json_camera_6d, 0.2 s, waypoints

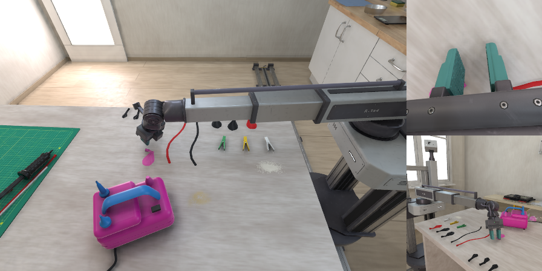R -218 9 826, -31 47 83, 61 -57 55, 30. Base. Camera 617, -2 -71 -70
{"arm": {"position": [-0.218, 0.009, 0.826], "rotation": [-0.728, -0.677, 0.111, 0.613, -0.569, 0.549], "gripper": 0.030}, "base": [0.000, 0.000, 0.000]}

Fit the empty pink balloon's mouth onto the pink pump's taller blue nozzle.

{"arm": {"position": [-0.220, 0.009, 0.813], "rotation": [-0.754, -0.656, -0.044, 0.501, -0.616, 0.608], "gripper": 0.030}, "base": [0.000, 0.000, 0.000]}
